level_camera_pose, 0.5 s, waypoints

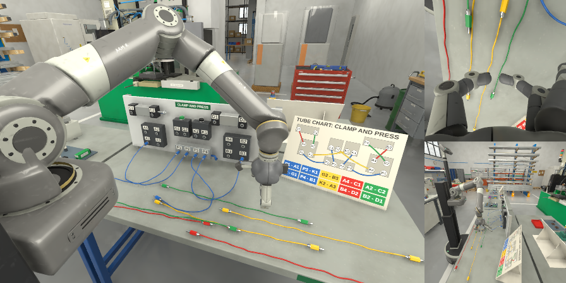R 173 517 565, 2 100 3, 15 -3 99, 14, tips 0 -20 158, 30 124 157, 0 18 161, -30 124 157. Base. Camera 1392, -1 45 89, 100 2 0
R543629391502600503515497599014t500500500i500500500m500500500r500500500 B500500500

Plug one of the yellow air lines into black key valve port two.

R577636361501600503533497594015
